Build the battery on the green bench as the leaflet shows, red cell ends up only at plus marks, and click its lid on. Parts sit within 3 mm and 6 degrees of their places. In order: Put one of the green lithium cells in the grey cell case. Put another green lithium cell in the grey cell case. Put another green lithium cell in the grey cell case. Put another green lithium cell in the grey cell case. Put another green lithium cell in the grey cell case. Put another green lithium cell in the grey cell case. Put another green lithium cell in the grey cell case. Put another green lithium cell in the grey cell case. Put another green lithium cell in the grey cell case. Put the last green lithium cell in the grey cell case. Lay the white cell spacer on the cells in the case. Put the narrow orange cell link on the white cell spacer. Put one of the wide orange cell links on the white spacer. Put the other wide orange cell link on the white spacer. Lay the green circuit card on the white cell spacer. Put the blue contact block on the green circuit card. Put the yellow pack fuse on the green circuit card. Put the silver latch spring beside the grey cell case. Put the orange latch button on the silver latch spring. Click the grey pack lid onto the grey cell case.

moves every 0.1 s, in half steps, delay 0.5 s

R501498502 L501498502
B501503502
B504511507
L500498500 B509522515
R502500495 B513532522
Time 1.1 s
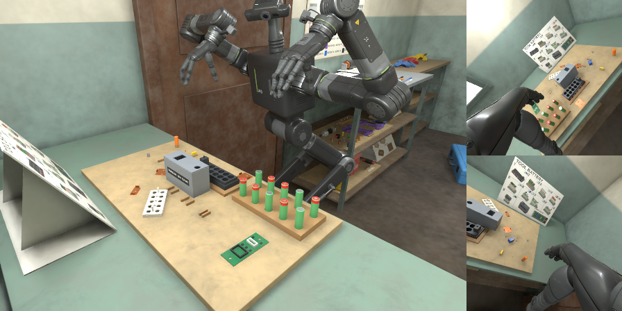C525 R468551522500600500411500454096t515488623i521606624m504606625r487607622l472604602e452511603 L537541441500600500589500545096t515512623i521394624m504394625r487393622l472396602e607553458

B516541527
B518548532
B519552535
B520555537
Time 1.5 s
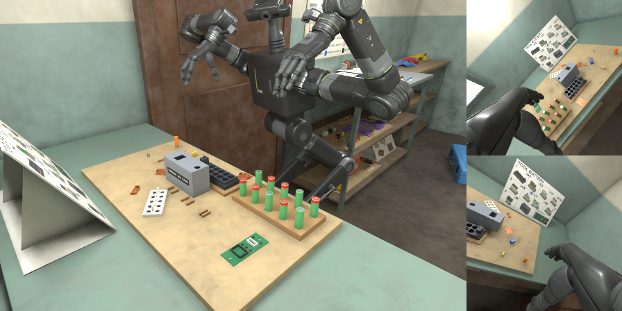C525 R470551516500600500412500452096t515488623i521606624m504606625r487607622l472604602e453511596 L541541437500600500588500547096t515512623i521394624m504394625r487393622l472396602e611553454

B520555537
B519553536
B518549533
B516542528
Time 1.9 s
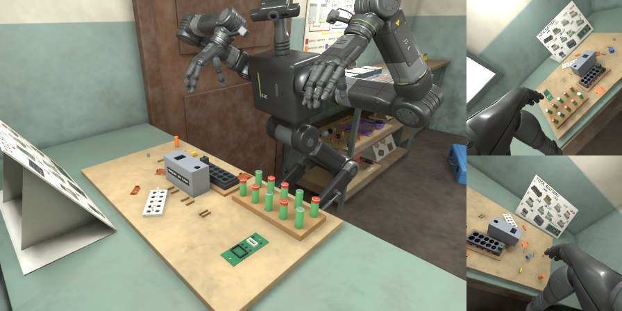C525 R478551490500600500416500445096t515488623i521606624m504606625r487607622l472604602e454511574 L555541417500600500584500554096t515512623i521394624m504394625r487393622l472396602e621553443

B513533523
B509524517
B505514509
hold
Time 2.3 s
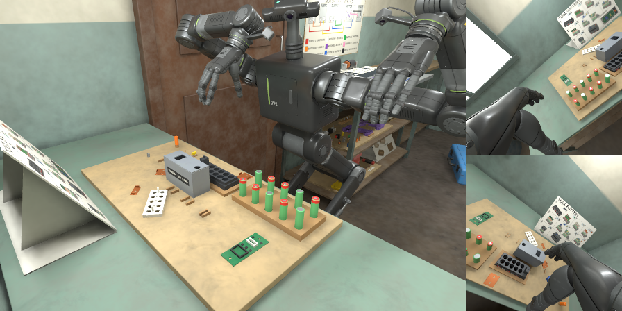C525 R495551453500600501424500436096t515488623i521606624m504606625r487607622l472604602e461511529 L580542390500600501577500564096t515512623i521394624m504394625r487393622l472396602e645553423

hold
hold
L502500500
hold
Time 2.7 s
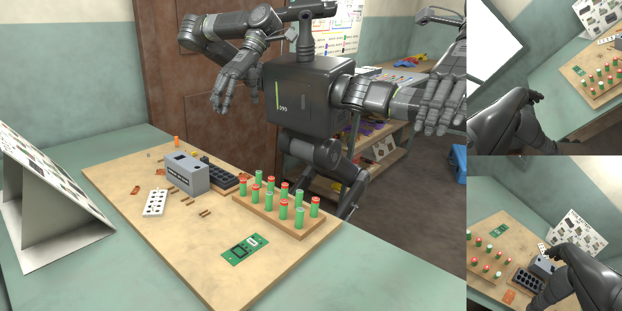C525 R504551438500600501427500432096t515488623i521606624m504606625r487607622l472604602e465511513 L592542380500600500573500568096t515512623i521394624m504394625r487393622l472396602e654552415

hold
hold
hold
E499500
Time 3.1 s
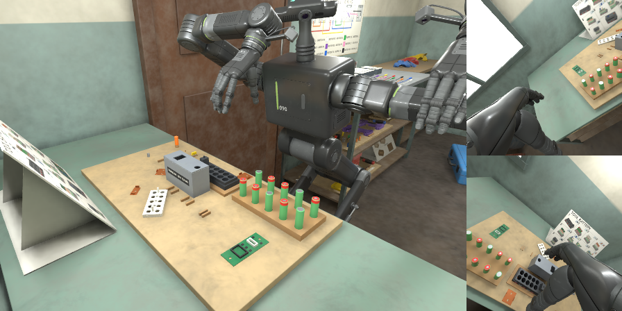C525 R503551440500600500427500432096t515488623i521606624m504606625r487607622l472604602e465511513 L591541381500600500573500568096t515512623i521394624m504394625r487393622l472396602e654552415

R500498502 L500498502 E484503
E455509
E422516
E398521
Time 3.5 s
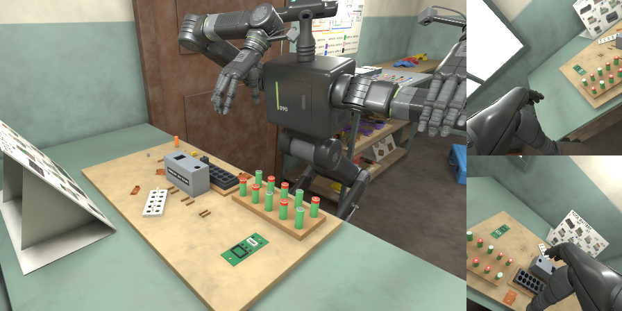C525 R503551439500600500427500432096t515488623i521606624m504606625r487607622l472604602e466511513 L592542380500600500573500568096t515512623i521394624m504394625r487393622l472396602e655553416

E393523
E408519
E440513
hold
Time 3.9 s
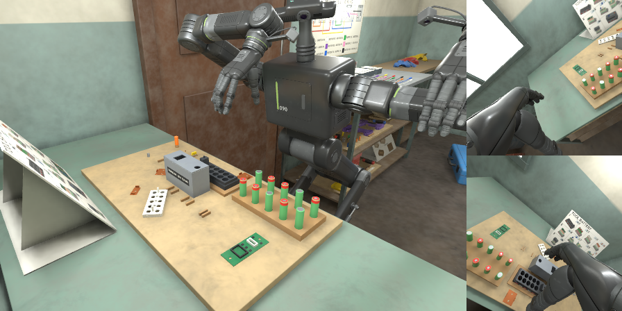C525 R503551439500600500427500432096t515488623i521606624m504606625r487607622l472604602e466511513 L592542380500600500573500568096t515512623i521394624m504394625r487393622l472396602e655553416

hold
hold
hold
hold
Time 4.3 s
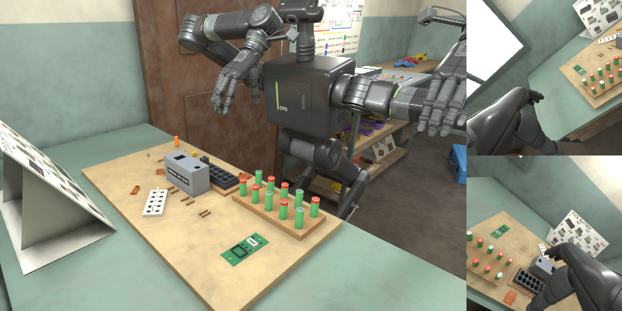C525 R503551439500600500427500432096t515488623i521606624m504606625r487607622l472604602e466511513 L592542380500600500573500568096t515512623i521394624m504394625r487393622l472396602e655553416

hold
R472502523
R444508546
R419512564
R412514571
R409514571
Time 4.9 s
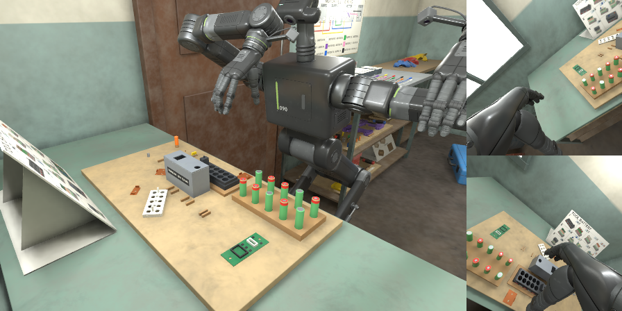C525 R503551439500600500427500432096t515488623i521606624m504606625r487607622l472604602e466511513 L592542380500600500573500568096t515512623i521394624m504394625r487393622l472396602e655553416

R409512571
R409512571
R410514574
R410514574
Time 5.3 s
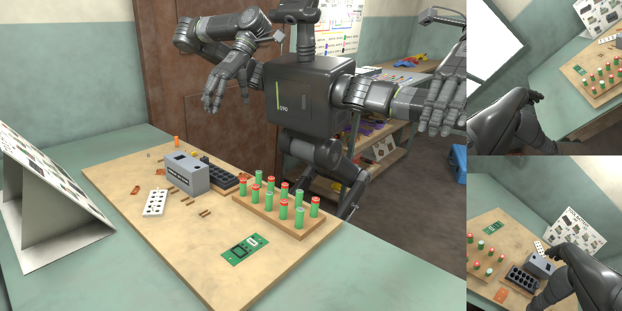C525 R494553446500600500427500432096t515488623i521606624m504606625r487607622l472604602e458514522 L592542380500600500573500568096t515512623i521394624m504394625r487393622l472396602e655553416

R408514573e481538606
R409512571e489538601
R409512571e495542601
R409512571e503538595
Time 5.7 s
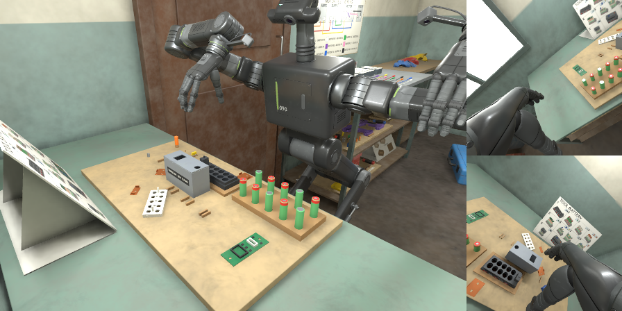C525 R476556460500600500427500432096t515488623i521606624m504606625r487607622l472604602e447521541 L592542380500600500573500568096t515512623i521394624m504394625r487393622l472396602e655553416

R411516570
R422512561
R440510548
R467504529
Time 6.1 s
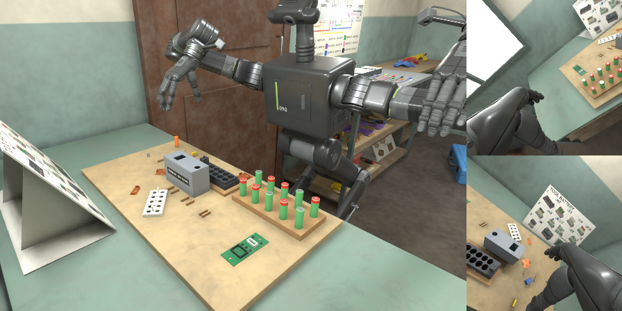C525 R455559476500600500427500432096t515488623i521606624m504606625r487607622l472604602e443531567 L592541380500600500573500568096t515512623i521394624m504394625r487393622l472396602e655553416

hold
hold
R500498500
hold
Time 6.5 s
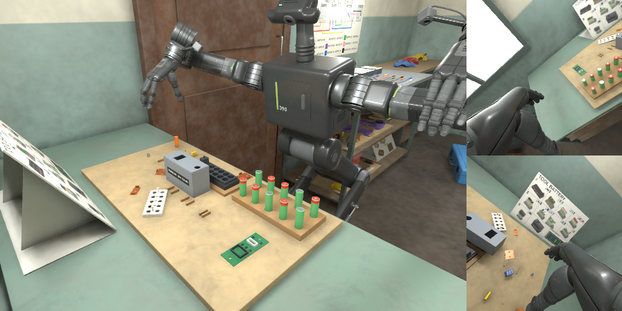C525 R438562489500600500427500432096t515488623i521606624m504606625r487607622l472604602e445538581 L592541380500600500573500568096t515512623i521394624m504394625r487393622l472396602e655553416

hold
hold
R500498503
hold
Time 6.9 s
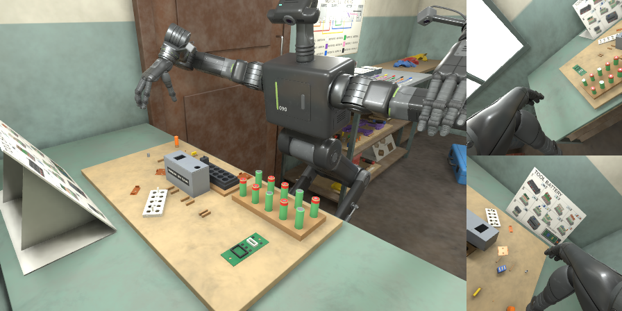C525 R436563491500600500427500432096t515488623i521606624m504606625r487607622l472604602e445539583 L592541380500600500573500568096t515512623i521394624m504394625r487393622l472396602e655553416

hold
R499498501
Li501500500r500508501l500501501
Li502500500m501500500r500538496l502520507
Lm502500500r502563471l505552498
Li502500500r502554450l507563471
Lr502527451l505542452
Lr501505472
Ll500500482
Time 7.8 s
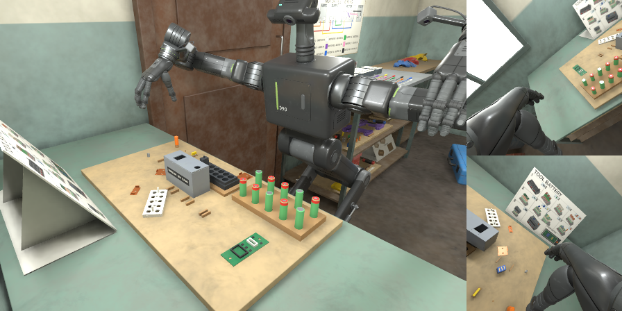C525 R435562491500600500427500432096t515488623i521606624m504606625r487607622l472604602e445539583 L592541380500600500573500568096t515512623i521394624m504394625r487395622l472396602e655553416

hold
Lr500500499l501500498
hold
L501500501501498501500
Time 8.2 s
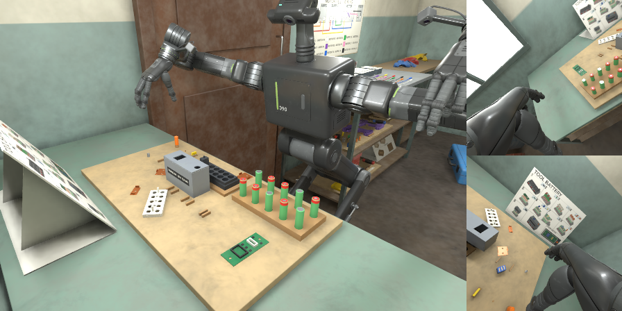C525 R435562491500600500427500432096t515488623i521606624m504606625r487607622l472604602e445539583 L592541380500600500573500568096t515512623i524395624m506394625r489460572l479463570e655553416

L503502500
L503504500501496501500
L501506499501494501500
L503508497504494501500
L506510497506494503500
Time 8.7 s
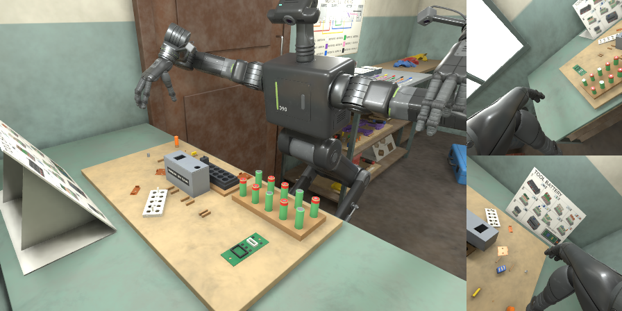C525 R435562491500600500427500432096t515488623i521606624m504606625r487607622l472604602e445539583 L592541380500600500573500568096t515512623i524395624m506394625r490460566l479461560e655553416

Re499500501 L506514497504492504500e503514503
Re499500501 L504516496504490504500e503518503
L503518494506490503500
L501518496507490504500
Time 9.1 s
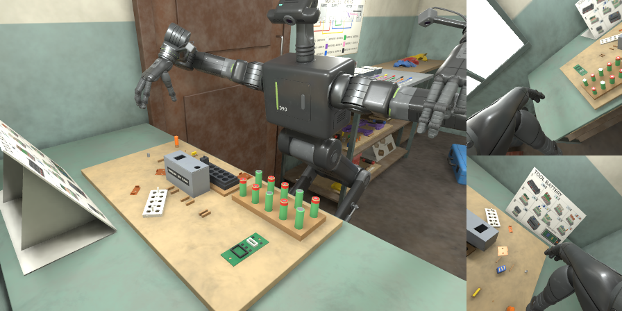C525 R435562491500600500427500432096t515488623i521606624m504606625r487607622l472604602e445539583 L592543380499600502571500570096t515512623i524395624m506394625r490460566l479461560e656554417

R500498503 L501524496509490505500
L499526496509490508500
L497528494509490508500
L493530496510490507500
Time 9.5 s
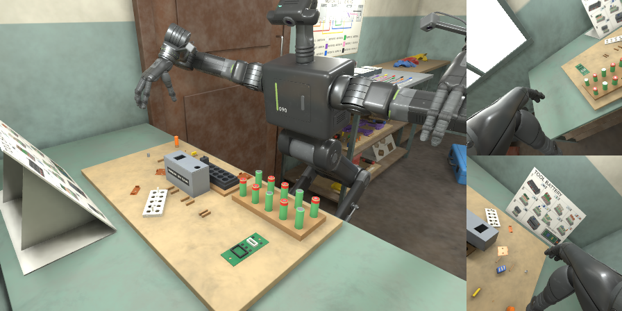C525 R435563491500600500427500432096t515488623i521606624m504606625r487607622l472604602e445539583 L593546379496600505567499574096t515512623i524395624m506394625r490460566l479461560e656556418

L489532495510492507500
L484536496511492508500
Re499500501 L479536496513492510500e463570472
L472538498513492510500e455578466
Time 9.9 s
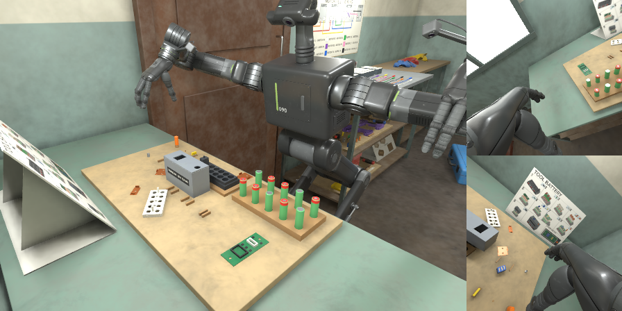C525 R435562491500600500427500432096t515488623i521606624m504606625r487607622l472604602e445539583 L593551377491599511562497579096t515512623i524395624m506394625r490460566l479461560e659559420

L459542497514494511500e448582461
L441552498517496511500e444578463
L426552501519498512500e448564467
L421546507517500511500e454552473
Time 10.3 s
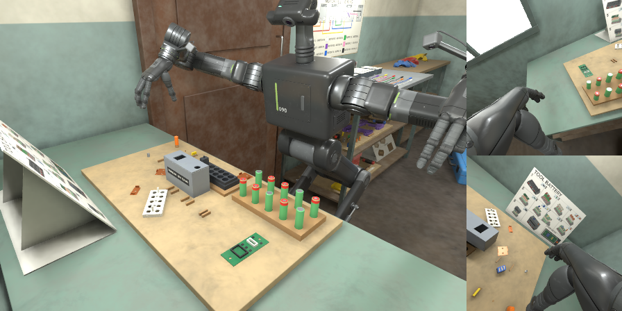C525 R435562491500600500427500432096t515488623i521606624m504606625r487607622l472604602e445539583 L591558377485597518557494582096t515512623i524395624m506394625r490460566l479461560e660561422

L425538511514502511500e459540477
L430526513511502508500e460532478
L425524517511504508500e456528477
L418518521509506508500e451524475
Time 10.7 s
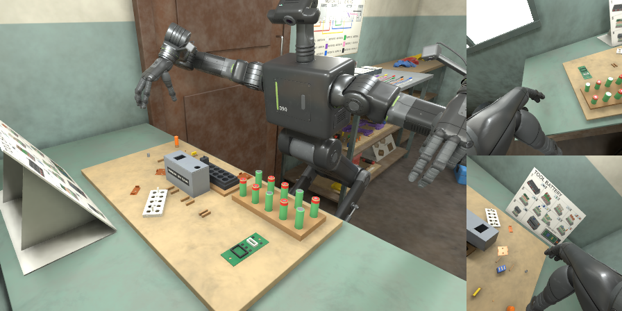C525 R435562491500600500427500432096t515488623i521606624m504606625r487607622l472604602e445538583 L587564376480595523554491584096t515512623i524395624m506394625r490460566l479461560e655570418

L417514526507508507500e447520474
L414508531506508506500e444514471
L412504534504510504500e443508470
L410498539503510503500
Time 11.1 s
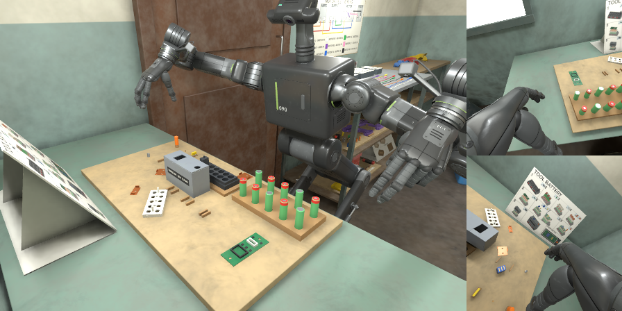C525 R435562491500600500427500432096t515488623i521606624m504606625r487607622l472604602e445538583 L570573378473590535556485582096t515512623i524395624m506394625r490460566l479461560e644580412

L413494544501512501500
L415492548500512500500e441488471
L419490550497512500500e443478473
L423488551494510497500e447472474
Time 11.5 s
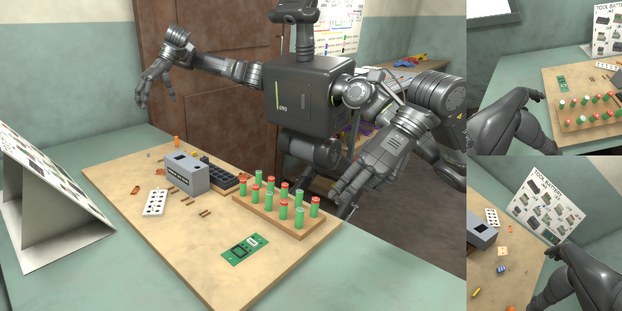C525 R435562491500600500427500432096t515488623i521606624m504606625r487607622l472604602e445538583 L553575384472587541561483577096t515512623i524395624m506394625r490460566l479461560e633582406

L429486551491510497500e446468476
L435486551491510497500e447464477
L440488551490510496500e450460480
L447488549489510495500e453454483
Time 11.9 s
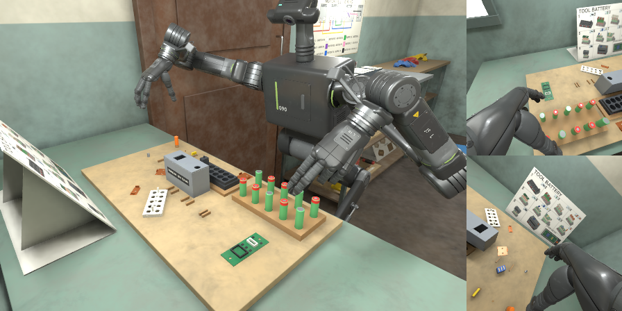C525 R435562491500600500427500432096t515488623i521606624m504606625r487607622l472604602e445538583 L535575392476586544567483572096t515512623i524395624m506394625r490460566l479461560e620580400

L453488546486508495500e456450485
L460490542484506493500e459448488
L465492539484506493500e462448491
L471492533484504493500e467446494
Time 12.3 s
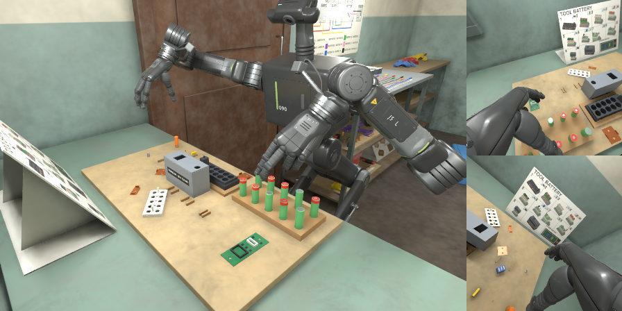C525 R435562491500600500427500432096t515488623i521606624m504606625r487607622l472604602e445538583 L522573401480589541572484568096t515512623i524395624m506394625r490460566l479461560e612575396

L475494529484502493500e474448495
L481494523483502495500e476446499
L485496519483500495500e480448500
L489498514486500495500e480450503
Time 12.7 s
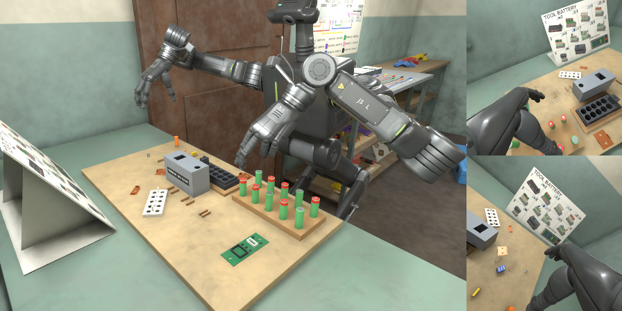C525 R435562491500600500427500432096t515488623i521606624m504606625r487607622l472604602e445538583 L512571410487593534575487565096t515512623i524395624m506394625r490460566l479461560e602565393

L492498511486500495500e482454505
L493496507486498495500e485458505
L496496504484498496500e489458506
L497498503487498496500e492462506
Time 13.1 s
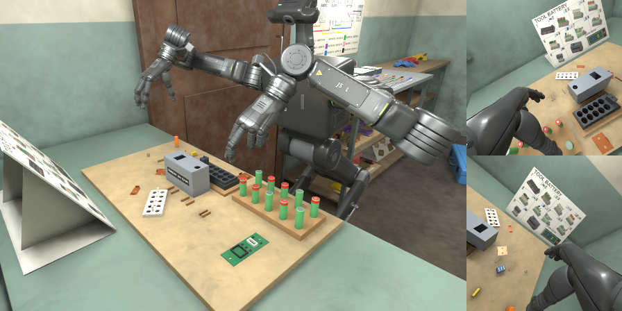C525 R435562491500600500427500432096t515488623i521606624m504606625r487607622l472604602e445538583 L506571416493597522576491565096t515512623i524395624m506394625r490460566l479461560e595551392

L500498500489498497500e494468506
L500496497491496497500e493468507
L501496499491498497500
L501496499493498499500e499480504
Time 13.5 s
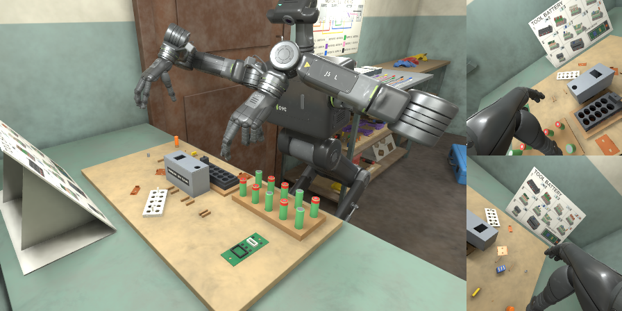C525 R435562491500600500427500432096t515488623i521606624m504606625r487607622l472604602e445538583 L504570417497599511575495566096t515512623i524395624m506394625r490460566l479461560e592542393

L501498499494498500500
L501496499496498499500
L503500500
hold
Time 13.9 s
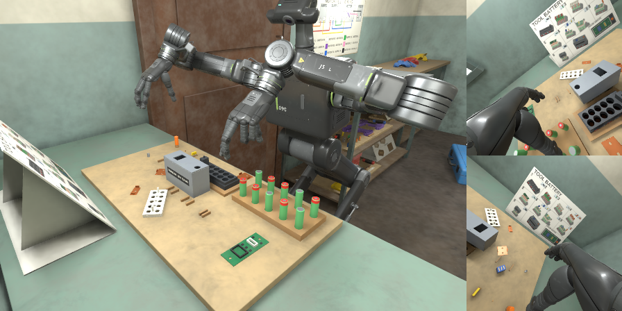C525 R435563491500600500427500432096t515488623i521606624m504606625r487607622l472604602e445539583 L504571417499600505574498567096t515512623i524395624m506394625r490460566l479461560e591537394

hold
hold
hold
hold
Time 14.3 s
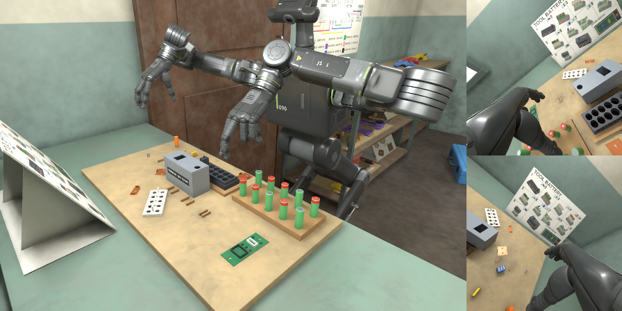C525 R435562491500600500427500432096t515488623i521606624m504606625r487607622l472604602e445538583 L504570416500600500573500569096t515512623i524395624m506394625r490460566l479461560e590534395

L504496501
hold
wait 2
L503506500t500497501i500506501m500503500e503498500
L503512500t500491501i500512501m500509500e504502499
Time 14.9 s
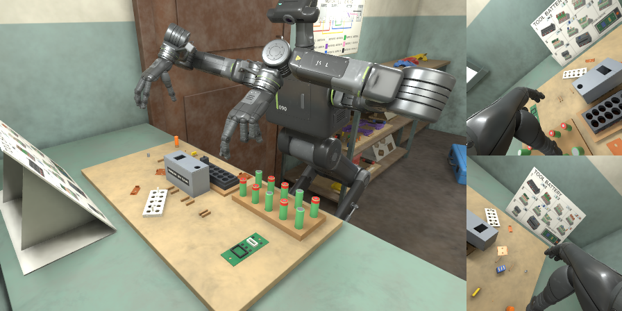C525 R435562491500600500427500432096t515488623i521606624m504606625r487607622l472604602e445538583 L504570416500600500573500569096t515512623i524395624m506394625r490460566l479461560e591534395

L503518500t500488501i500514501m500512500e501506499
L503518500t500488500i500512500m500512500
L504518501t500489500i500511500m500512500
L503518500t500487500i500511500m500512500
L501518501t500486500i500511500m500512500
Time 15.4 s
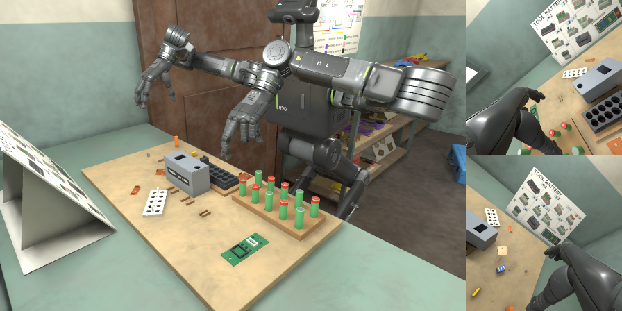C525 R435563491500600500427500432096t515488623i521606624m504606625r487607622l472604602e445538583 L504572416500600500573500569095t515509624i524401625m506397625r490460566l479461560e591534395

L501520501t500488500i500512500m500512500
L501518501t500490500i500511500m500512500
L503520500t500491500i500506500m500510500
L503520500t500498500i500503500m500505500
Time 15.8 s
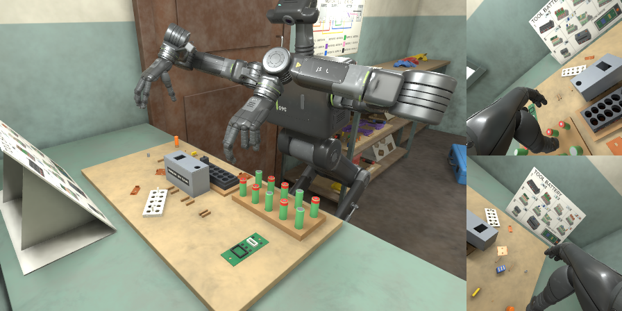C525 R435562491500600500427500432096t515488623i521606624m504606625r487607622l472604602e445538583 L504575416500600500573500569064t515494624i524417626m506413625r490460566l479461560e591536394

L503518500500500503500t500497500m500503500
L501516501i500502499
L503514500t501488497i499507498m500506498r500500498l500499498
L503512500t500498500i500501500m500501500r500500499l500500499
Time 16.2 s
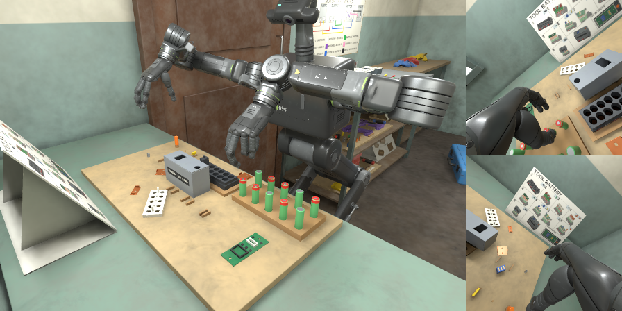C525 R435562491500600500427500432096t515488623i521606624m504606625r487607622l472604602e445538583 L504580416500600500573500569036t515480624i524430626m506428625r490460566l479461560e591538394

L501510501i500498500m501499500
L501510501i500496501r500500501l500500501
L501512501
hold
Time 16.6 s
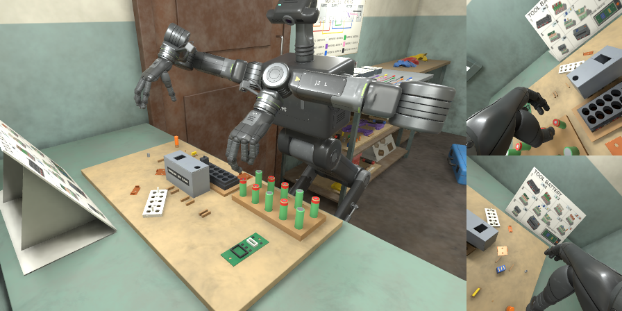C525 R435562491500600500427500432096t515488623i521606624m504606625r487607622l472604602e445538583 L504583416499600500573500569031t515477624i524431625m506431625r490460566l479461560e592540393

hold
L503498500
hold
hold
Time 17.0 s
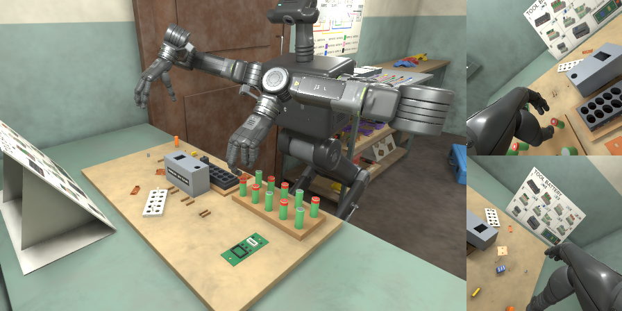C525 R435562491500600500427500432096t515488623i521606624m504606625r487607622l472604602e445538583 L504586416499600500573500568030t515475624i523431625m507431625r490460566l479461560e592542393

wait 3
L503514500
L504530501499502499500e501506499
L504536501
L501530501
L501518501
hold
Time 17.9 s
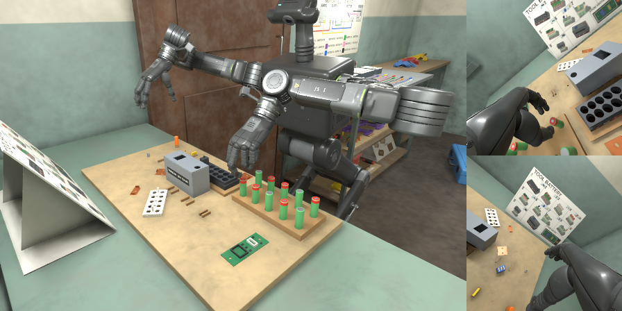C525 R435562491500600500427500432096t515488623i521606624m504606625r487607622l472604602e445538583 L504588416499600500573500569030t515476624i523431625m507431625r490460566l478461560e592542393

hold
Lt500496500i500503500m500502500
Lt500494500i500505500m500505500
Lt500494500
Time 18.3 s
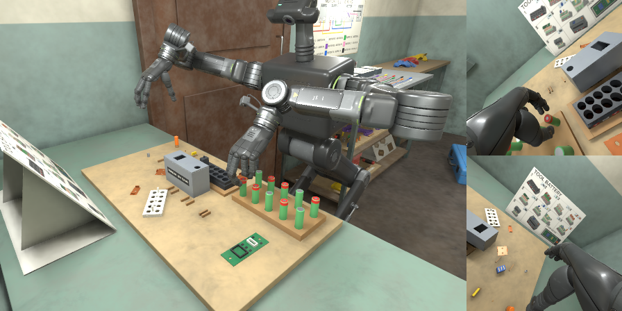C525 R435562491500600500427500432096t515488623i521606624m504606625r487607622l472604602e445538583 L505594416500600500573500568030t515476624i523431625m507431625r490460566l478461560e591544393

Lt500495500i500505500m500505500
Lt500496500i500505500m500505500
Lt500496500i500505500m500505500
Lt500496500i500505500m500505500
Lt500500499i500501500m500505500
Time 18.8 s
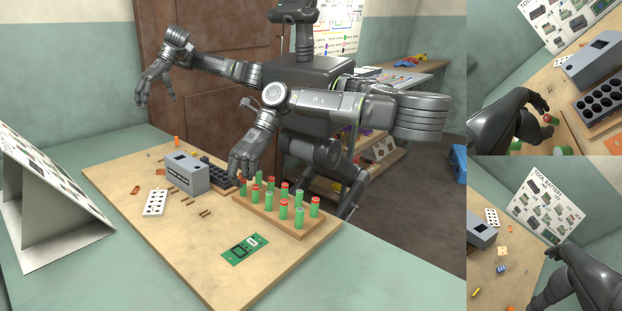C525 R435562491500600500427500432096t515488623i521606624m504606625r487607622l472604602e445538583 L505594416500600500573500568025t515473624i523433625m507433625r490460566l478461560e592544393

Lt500497499i500502499m499501500
Lt501492498i500503499m499501499r500500499l500500499
Lt501489497i499504498m499502498r500500497l501500497
hold
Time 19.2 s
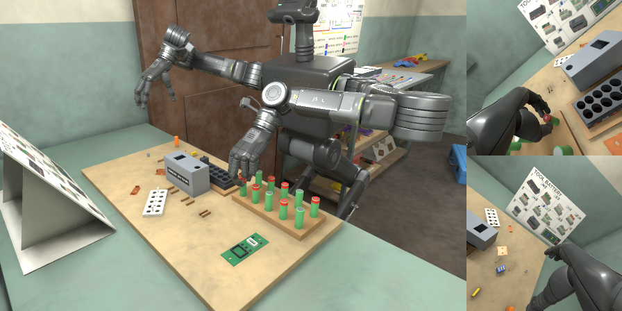C525 R435562491500600500427500432096t515488623i521606624m504606625r487607622l472604602e445538583 L505594416500600500573500568014t515468625i524438626m507439625r490460566l478461560e592544393

Li499506498m500504498r500500497
Lr500500497l501500497
Lt500492498
Lr500500497
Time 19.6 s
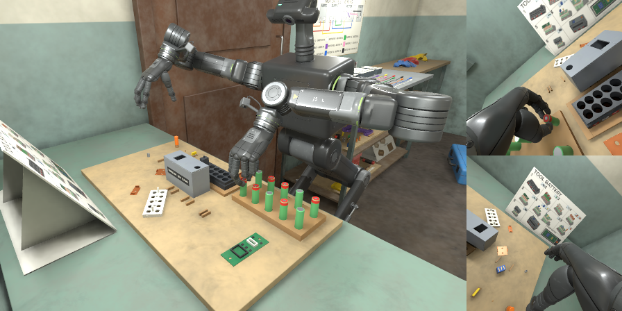C525 R435562491500600500427500432096t515488623i521606624m504606625r487607622l472604602e445538583 L505594416500600500573500568013t515468624i524440626m506441626r490460566l478461560e592544393

Lr500499497l500500498
Lt501491498l500500498
L501480501r500499497l500499498
L500452503
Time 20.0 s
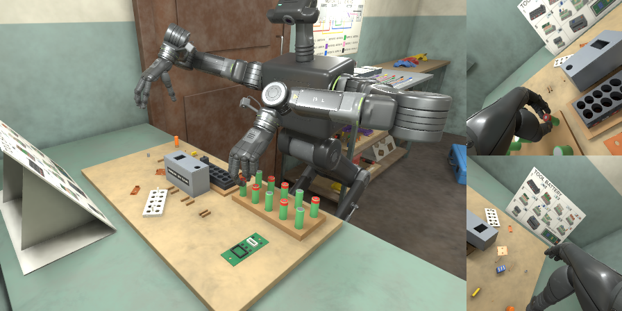C525 R435562491500600500427500432096t515488623i521606624m504606625r487607622l472604602e445538583 L505594416500600500573500568011t515466624i524439625m506441625r490460562l479461556e592544393

L486434520500504500500
L464438546500512500500t501491497r500499499l500499499
L449456565500518500500
L446472568500520500500e431476517
